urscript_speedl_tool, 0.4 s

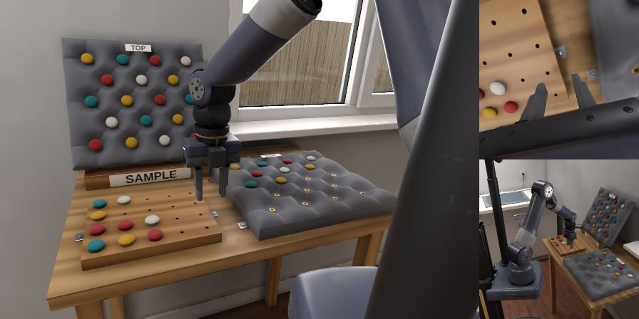R -48 303 563, 0 100 1, 93 0 37, 41. Base. Camera 359, 2 37 93, 100 -5 0

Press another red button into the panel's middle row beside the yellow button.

speedl(in_tool([-0.075, -0.201, 0.013, 0.00, -0.01, 0.00]), a=5)
rq_move(160)
set_base([0.000, 0.000, 0.000])
